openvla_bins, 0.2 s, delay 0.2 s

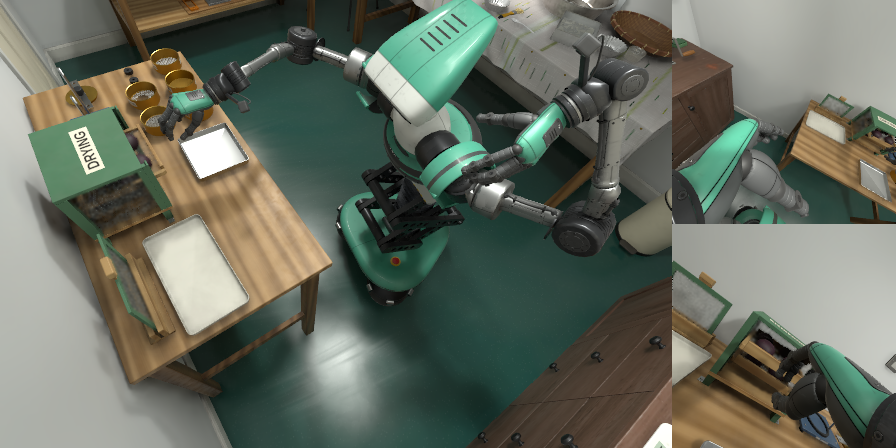R -428 -240 939, -54 68 49, -62 7 -78, 22, tips 15 28 124, 24 65 125, 6 66 125, -10 40 66, -21 39 59. L 259 -147 642, -72 -4 69, 32 -90 28, 96, tips 15 12 123, 21 -106 124, 4 -106 125, -13 -107 122, -28 -104 102. Base. Camera 891, 8 -50 -86

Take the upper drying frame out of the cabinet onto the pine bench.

126 128 125 130 131 127 27 128 131 127 128 126 128 128 127 128 128 128 128 128 129 127 128 128 128 128 128 128 255 128 128 128 128 128 128 128 128 128 128 128 128 128 128 128 128 128 128
